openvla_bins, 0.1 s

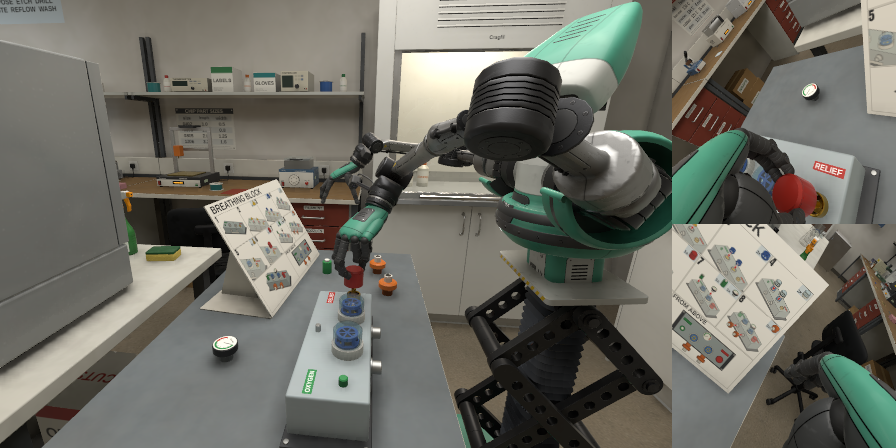R 14 -82 1165, -1 96 28, -99 -4 10, 96, tips 15 -12 123, 21 106 124, 4 106 125, -13 107 122, -28 104 102. L 37 95 714, 0 96 26, 74 -17 65, 34, tips 16 -21 124, 24 -69 125, 6 -71 125, -10 -43 56, -22 -42 51. Base. Camera 438, 1 -96 -28

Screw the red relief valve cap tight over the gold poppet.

128 128 128 128 128 128 255 128 128 128 128 128 128 128 128 128 128 128 128 128 128 128 128 129 129 128 127 127 50 128 128 128 128 128 128 128 128 128 128 128 128 128 128 128 128 128 128
